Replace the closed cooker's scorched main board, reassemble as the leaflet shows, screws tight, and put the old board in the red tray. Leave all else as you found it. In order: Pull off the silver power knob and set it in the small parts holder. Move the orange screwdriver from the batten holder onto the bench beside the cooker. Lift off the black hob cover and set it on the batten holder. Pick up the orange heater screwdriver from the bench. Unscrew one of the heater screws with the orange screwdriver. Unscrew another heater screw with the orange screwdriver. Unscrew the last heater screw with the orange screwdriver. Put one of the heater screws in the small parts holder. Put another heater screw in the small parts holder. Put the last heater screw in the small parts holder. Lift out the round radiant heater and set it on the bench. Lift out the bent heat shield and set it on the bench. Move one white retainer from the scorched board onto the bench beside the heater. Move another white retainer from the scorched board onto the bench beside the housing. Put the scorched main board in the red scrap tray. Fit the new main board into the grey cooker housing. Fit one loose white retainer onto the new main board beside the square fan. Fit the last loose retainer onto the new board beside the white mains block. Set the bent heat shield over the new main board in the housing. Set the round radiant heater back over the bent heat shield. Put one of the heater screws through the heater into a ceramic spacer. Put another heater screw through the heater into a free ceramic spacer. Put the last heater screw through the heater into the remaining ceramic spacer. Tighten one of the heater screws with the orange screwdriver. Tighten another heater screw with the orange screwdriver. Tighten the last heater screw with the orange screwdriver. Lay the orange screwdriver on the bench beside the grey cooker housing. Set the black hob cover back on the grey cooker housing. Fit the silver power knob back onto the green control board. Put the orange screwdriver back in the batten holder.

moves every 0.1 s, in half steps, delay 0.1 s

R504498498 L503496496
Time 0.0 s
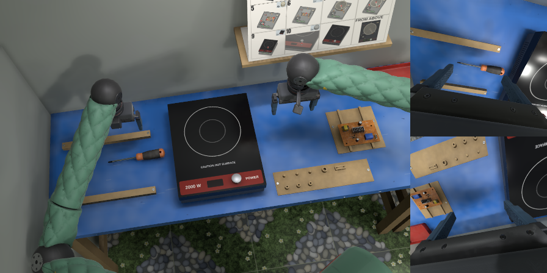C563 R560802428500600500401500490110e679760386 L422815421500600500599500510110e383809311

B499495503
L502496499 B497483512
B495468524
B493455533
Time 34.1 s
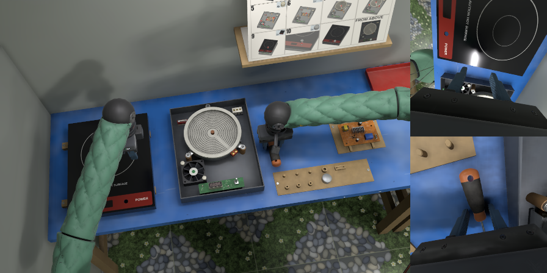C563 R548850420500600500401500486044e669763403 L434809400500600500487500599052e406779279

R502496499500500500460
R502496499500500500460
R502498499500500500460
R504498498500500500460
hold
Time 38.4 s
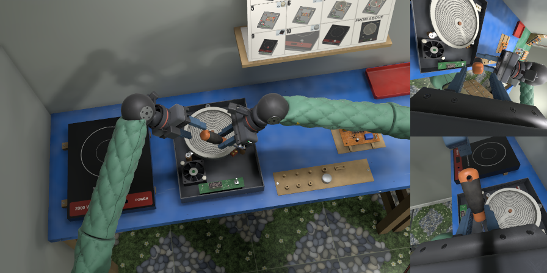C563 R501803402430571490486500599026e664783396 L486782400566575510574434511052e415791285

hold
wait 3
L516516501
L530534503
L539542502
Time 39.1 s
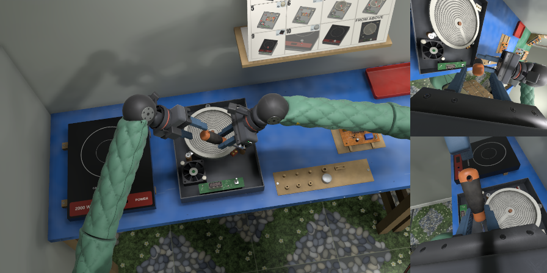C563 R501803402430571490486500599026e664783396 L488784401566575510574433511052e416792285

L539540502
L539540502
L539538502
L538536503
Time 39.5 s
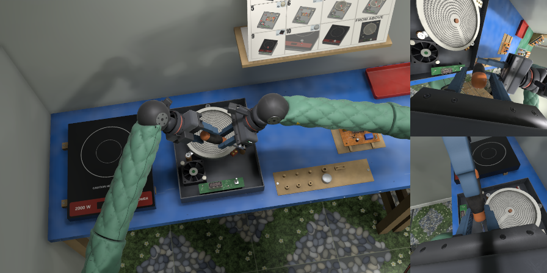C563 R501803402430571490486500599026e664783396 L495793402566575510574433511052e419797285

L532530502
L521516501
hold
hold
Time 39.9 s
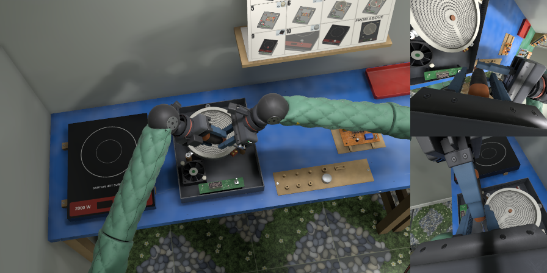C563 R501803402430571490486500599026e664783396 L501799402566575510574433511052e422801286

L501496497500500500460
L501496497500500500460
L502498499500500500460
L502498499500500500460
L502498499500500500471
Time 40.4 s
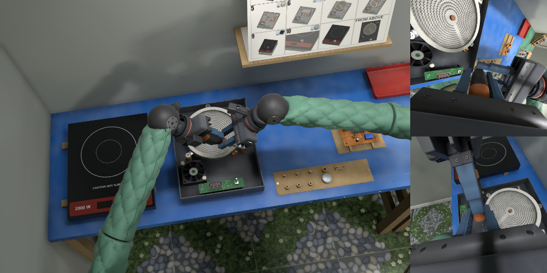C563 R501803402430571490486500599027e664783396 L501799402566575510574433511029e422801286

R504496498
hold
hold
R504496498501500502526
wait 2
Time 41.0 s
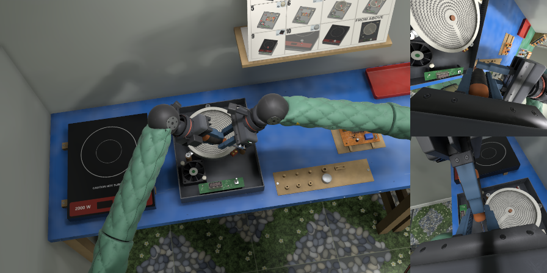C563 R501803402430571490486500599032e664783395 L501799402566575510574433510029e422801286

hold
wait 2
R513486500
R535464503
R555448506
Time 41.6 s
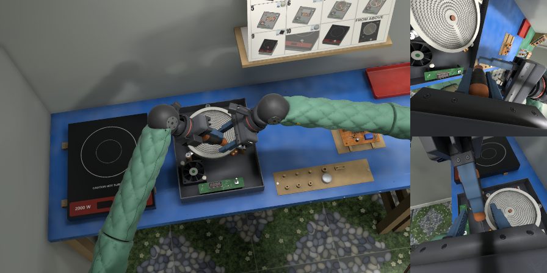C563 R502802402430571490486500599052e665783395 L500799402566574510574433511029e422801286

R562448507498502496500
R565466505495504491465
R570494505494508483500
R575522507493512477500 L502484499
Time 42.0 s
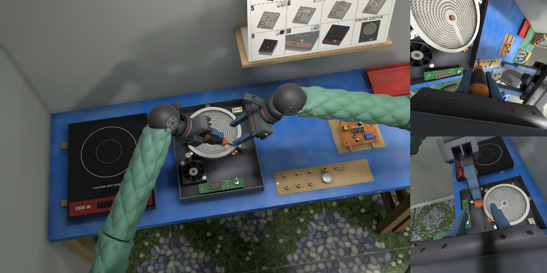C563 R514793403432573491488501599052e675777396 L501799402566575510574433511029e422801286

R575536507490516471500 L504460498501500502500
R578542508491518469500 L511454504500500509500
R580542507493518468500 L523470511497500520500
R581542506494520470500 L533488517497500529500
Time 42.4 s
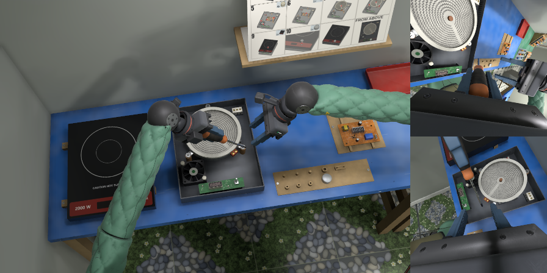C563 R529800405446584492499509600052e683773395 L501794403564576510575435511029e422798289

R580542507494520470500 L537496519497500533500
R580542507495520469500e521482498 L537498519495500534500
R577540506496520471500e520482499 L536500518495500534500
R579540505498522470500 L537498519495500534500
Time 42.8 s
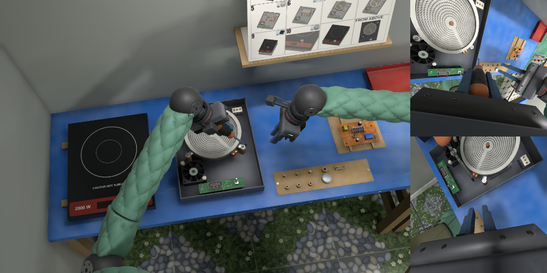C563 R546810407464593495516511598017e690770394 L508793407546589507588454513029e424793302

R577540506498522470500 L537498519495500534500e529464579
R577538506501522470500 L537496519495500534500e523444580
R578538508501520470500 L536498518497500535500e520432580
R572534504502518472500 L533500517497500533500e521430577
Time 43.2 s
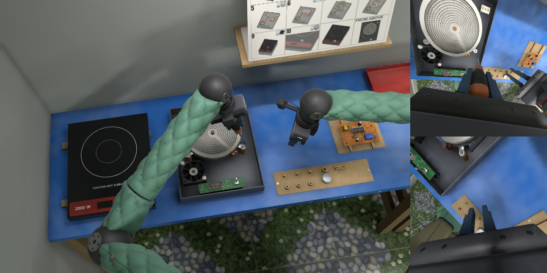C563 R562818409484599498534507594017e695767393 L515794411522597503596478514029e429784318

R554526504503516479500 L528502515497500529500e517432565
R536516500502510486500 L521508510497500520500e512440550
R515504499 L511520504498500510500e500454527
L502522499e496472511
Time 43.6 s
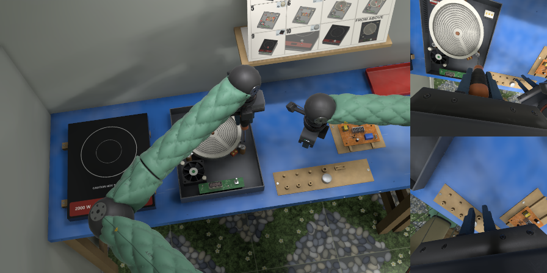C563 R574825410499600500544501590017e699766392 L521795415501600500599499514029e431770331

hold
hold
hold
R499498498
